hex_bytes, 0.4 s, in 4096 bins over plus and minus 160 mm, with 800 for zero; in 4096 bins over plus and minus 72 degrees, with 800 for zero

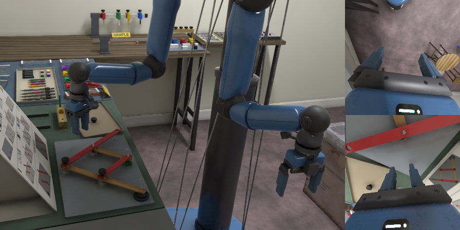R -289 727 1275, 0 100 0, -54 0 -84, 36. L 405 666 904, 0 100 0, 97 0 25, 94. Base. Camera 1604, 3 45 89, 100 -7 0

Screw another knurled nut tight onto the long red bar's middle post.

6D85CC8327FB80363A9CE800800800800800800000800800800
